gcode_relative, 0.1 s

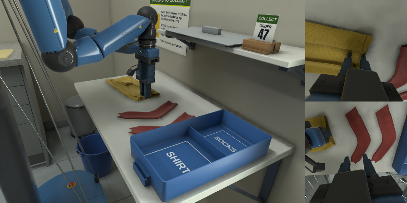R 425 -154 973, 0 1 -100, 12 -99 -1, 39. L 487 -14 834, 1 0 -100, 11 -99 0, 27. Base. Camera 73 -860 1257, 43 79 -44, 88 -47 1

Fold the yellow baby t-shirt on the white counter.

T2 G91 G1 X0.3 Y0.4 Z0.0 A0.1 B0.2 C0.0 S23.2
